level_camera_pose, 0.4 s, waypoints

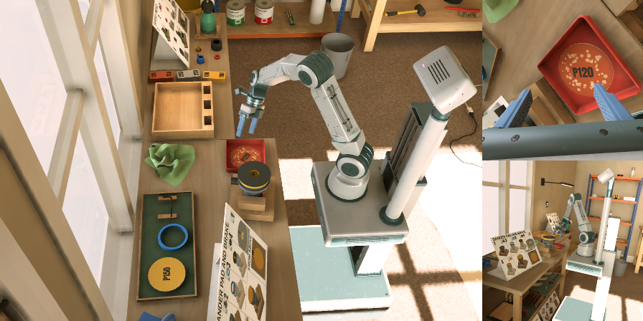R 53 1401 1328, -24 86 -45, 55 50 67, 85. Base. Camera 1530, 2 77 64, 100 -2 0
R513850582476586455555550567085 B500500500

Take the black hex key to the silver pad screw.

R485848557487587453581536545100
